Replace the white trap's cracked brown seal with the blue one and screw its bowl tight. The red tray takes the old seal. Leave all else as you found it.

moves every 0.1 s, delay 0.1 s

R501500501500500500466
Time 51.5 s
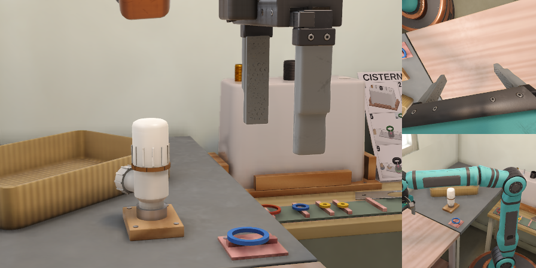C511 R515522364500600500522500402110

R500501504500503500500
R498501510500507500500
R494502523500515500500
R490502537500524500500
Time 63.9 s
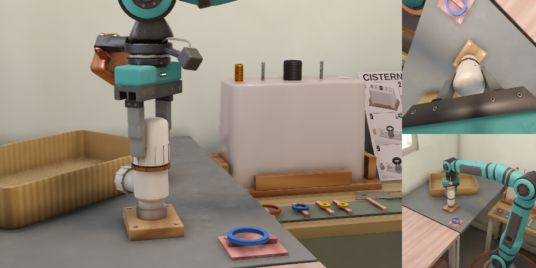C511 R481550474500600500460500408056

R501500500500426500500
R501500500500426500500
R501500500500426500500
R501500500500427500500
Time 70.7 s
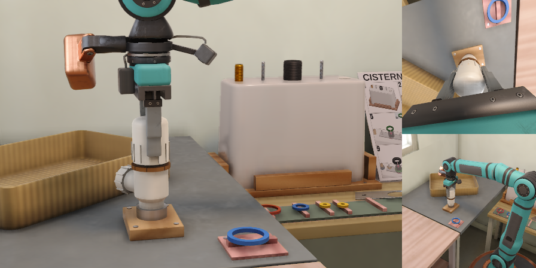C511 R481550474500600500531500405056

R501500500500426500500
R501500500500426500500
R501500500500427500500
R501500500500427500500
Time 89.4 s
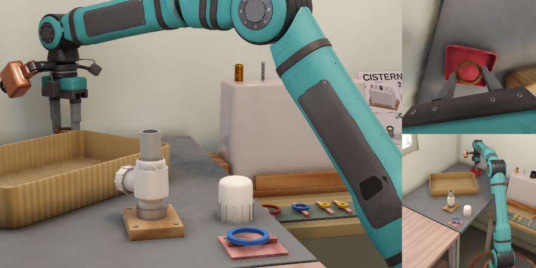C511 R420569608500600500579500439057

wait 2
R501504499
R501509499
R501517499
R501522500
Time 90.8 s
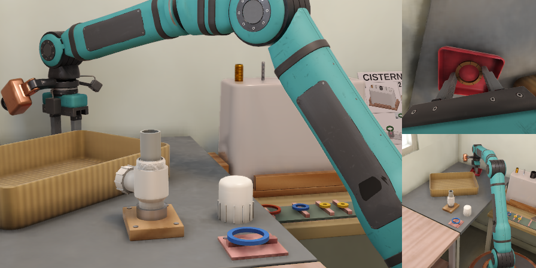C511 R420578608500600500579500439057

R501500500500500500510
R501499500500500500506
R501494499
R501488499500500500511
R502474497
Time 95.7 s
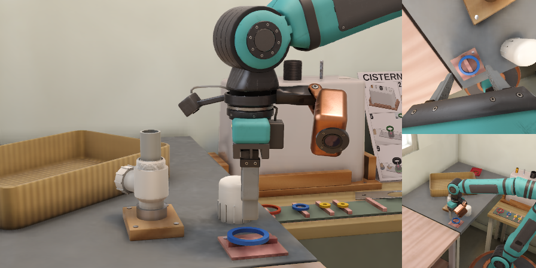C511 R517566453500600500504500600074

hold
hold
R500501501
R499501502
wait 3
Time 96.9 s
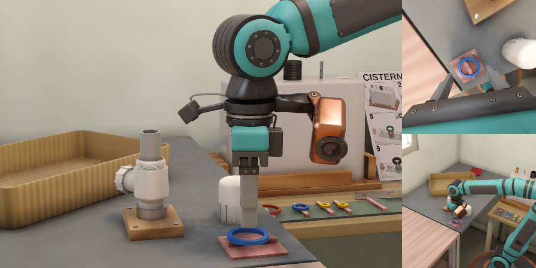C511 R517570453500600500504500600074

R501520500
R501515500
R500511500
R500507500
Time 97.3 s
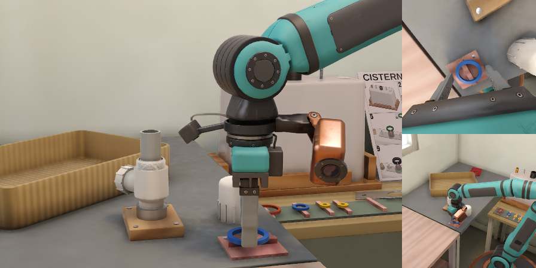C511 R517576453500600500504500600074

hold
hold
R501501500500500500473
hold
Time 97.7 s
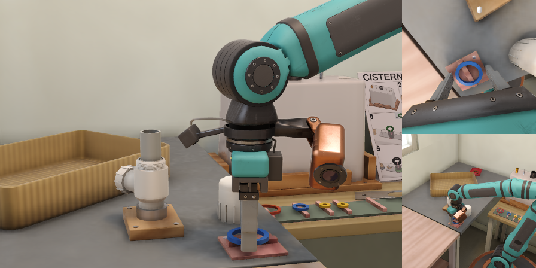C511 R517577453500600500504500600073

hold
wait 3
R500494500
R500485501
R497470502
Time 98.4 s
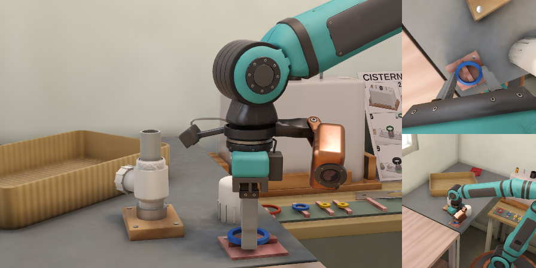C511 R517577453500600500504500600057

R493456505500501500500
R484447510500502500500
R475442515500504500500
R466444520500505500500
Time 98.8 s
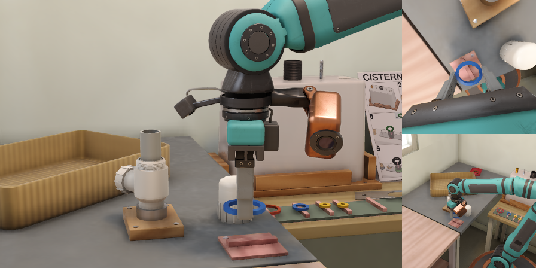C511 R515564454500600500505500600057

R460446524500505500500
R455450527501505500500
R453453529501505501500
R451459530501505501500
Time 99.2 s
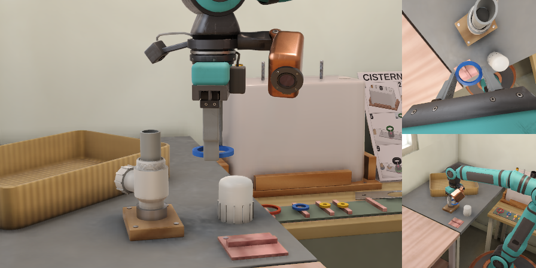C511 R503546461501600499510501599057

R452467530501505501500
R458484526500505500500
R466502521500505500500
R478515513500504500500
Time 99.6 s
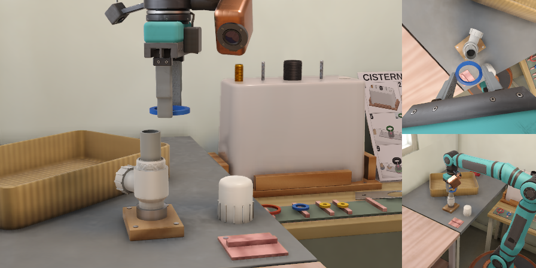C511 R487534470500600500516500599057

R489519507
R496515503501502501500
hold
hold
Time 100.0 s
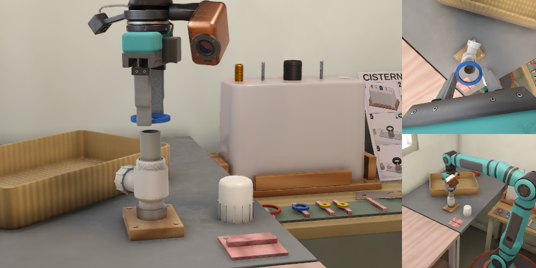C511 R481539474500600500520500598057

R501501500500500500500
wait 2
R501506500
R501514500
R501525500
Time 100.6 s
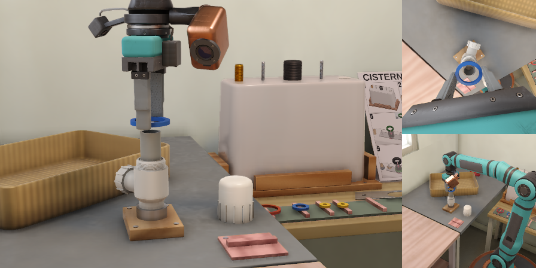C511 R481540474500600500520500598057

R501533500
R501533500
R501528500
R501520500
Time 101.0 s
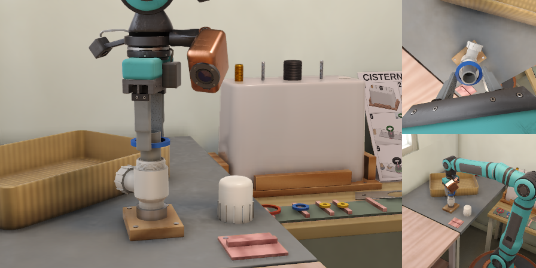C511 R481549474500600500520500598057

R501515500
R501512500
R501511500
R501513500
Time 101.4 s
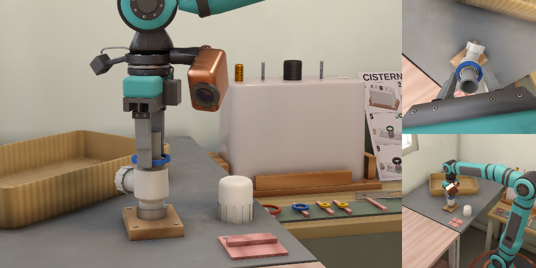C511 R481554474500600500520500598057

R501513500
R501513500
R501512500
R501512500
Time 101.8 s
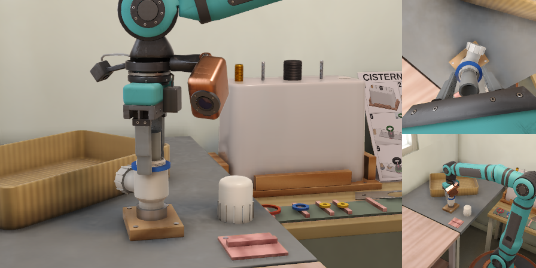C511 R481557474500600500520500598057

R501511500
R501507500
R501503500
R501502500
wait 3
R501501500500500500510
R501500500
R501495500
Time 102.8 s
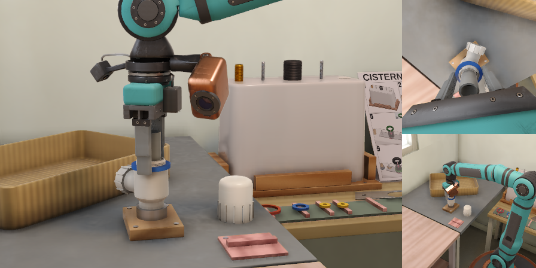C511 R481557474500600500520500598067

R501489500500500500509
R501476500
R501463500
R503451501500501500500
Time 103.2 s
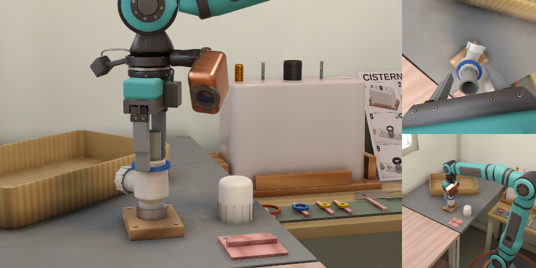C511 R481554474500600500520500598076

R507448502500502500500
R517460505500503500500
R528477509500503500500
R541500513500503500500
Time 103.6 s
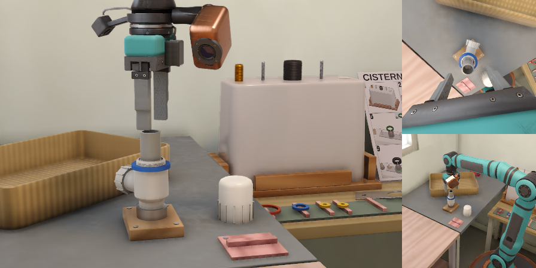C511 R483538474500600500522500598076

R550519515500503500500
R554533516500503500500
R554541516500503500500
R550544515500503500500
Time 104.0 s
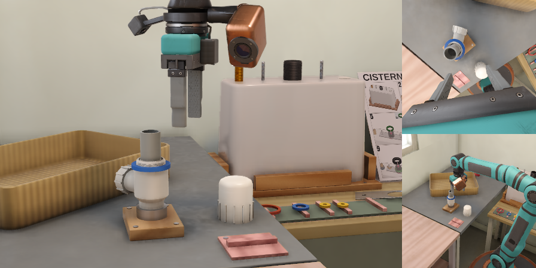C511 R497541479500600500525500597076

R544543513
R531536509500502499500
R519528506
R509517503
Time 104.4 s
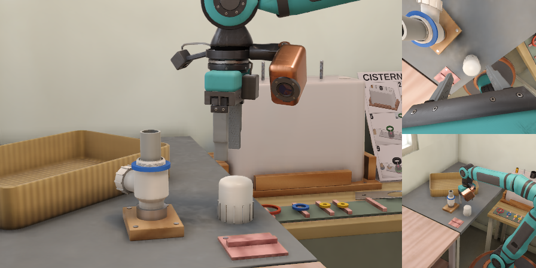C511 R512554483500600500528500596076

hold
hold
hold
hold
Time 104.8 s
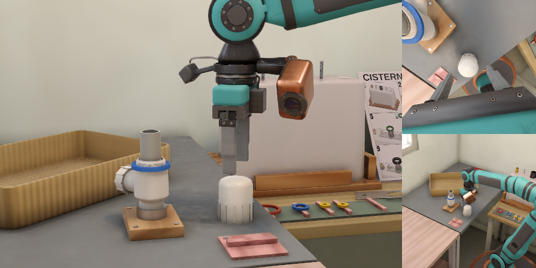C511 R514559484500600500528500596076

R501506499
R501513498
R501525498
R500535499
R501539500
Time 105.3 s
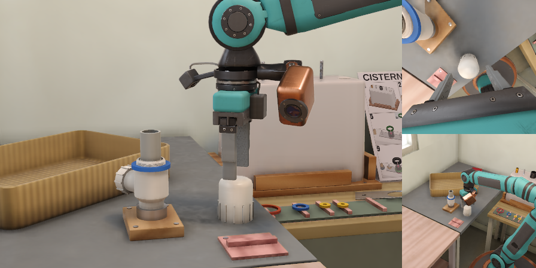C511 R514562483500600500528500596076

R501536500
R501528500
R500519500
hold
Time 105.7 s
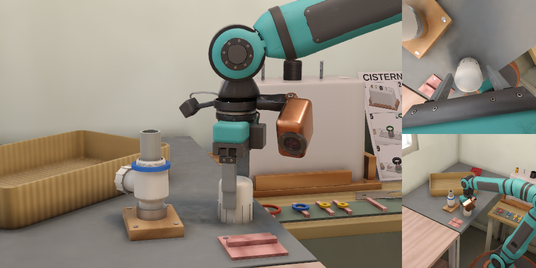C511 R514573483501600500528500596076

R500505500
hold
R501501500500500501476
hold
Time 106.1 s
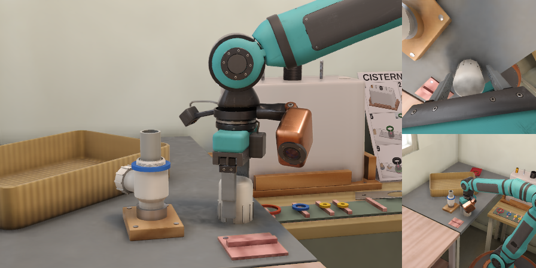C511 R514576483500600500528500596076

hold
hold
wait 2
R500495500
R500486500
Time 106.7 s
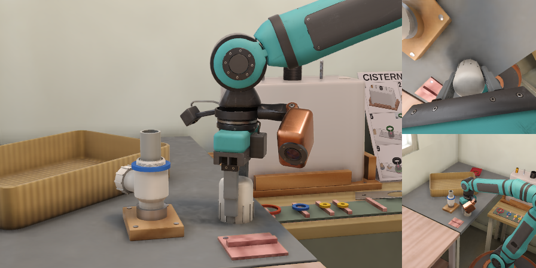C511 R514576483500600500528500596056

R499470500
R497456499
R491444497500499500500
R484438495
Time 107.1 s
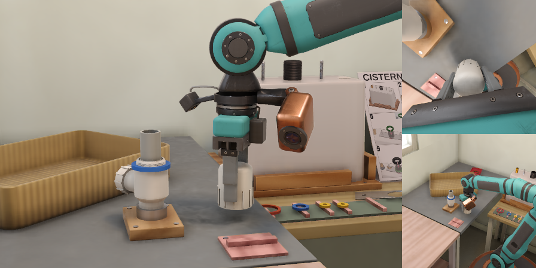C511 R514568483500600500528500596056

R475437493500498499500
R468439491
R459444488500498500500
R453449487500498500500
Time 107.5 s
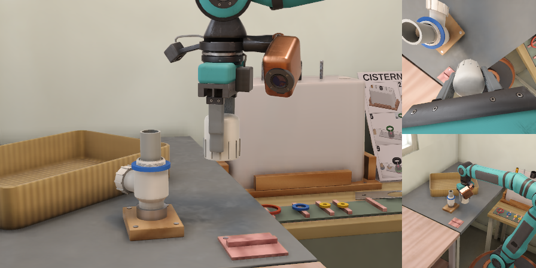C511 R507548481500600500527500596056

R449456485
R448466485500498500500
R454484486
R463502490500498501500
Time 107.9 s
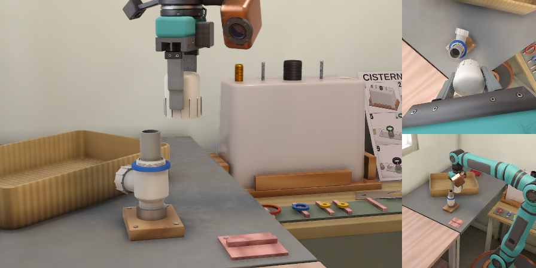C511 R491532477501600500525500597056

R477515494
R488519497
R496515498500499500500
hold
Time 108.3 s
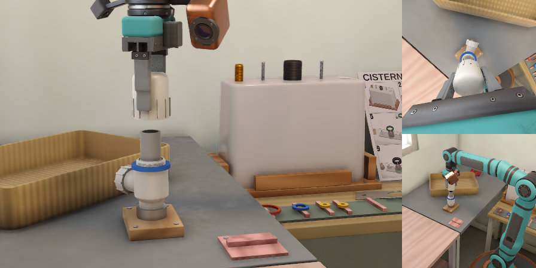C511 R481534474500600500523500597056

hold
hold
hold
R502506500
R502513500
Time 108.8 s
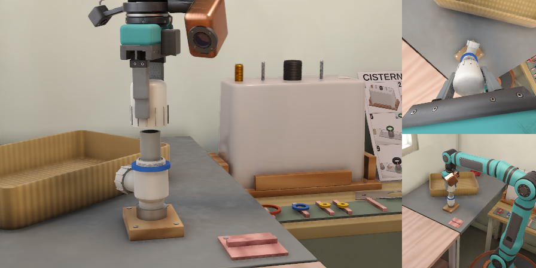C511 R481536474500600500523500597056

R502523500
R501530500
R501530500
R501525500
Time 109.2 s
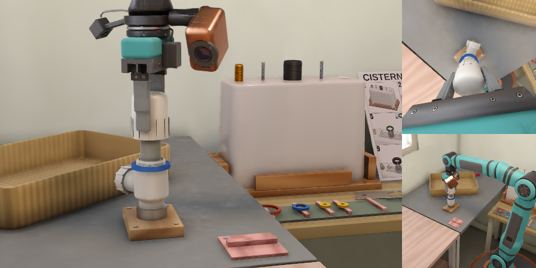C511 R481542474500600500523500597056

R501518500
R501513500
R501508500
R501504500500501500500
